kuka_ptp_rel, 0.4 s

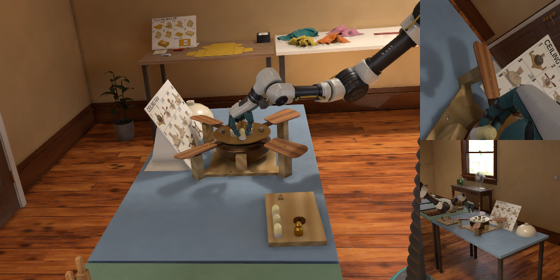R joints 25 38 73 3 -77 30, 477 -609 934, -18 -18 -97, 71 -71 0, 13, tips 15 32 124, 24 61 126, 6 60 125, -10 43 56, -22 41 51. Torso joints 400. Base. Camera 1442 530 1524, -54 -75 -38, -79 61 -9

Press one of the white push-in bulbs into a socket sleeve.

PTP_REL {A1 -0.34, A2 11.42, A3 -5.06, A4 12.09, A5 4.55, A6 -4.67}
GRIP(0.0)
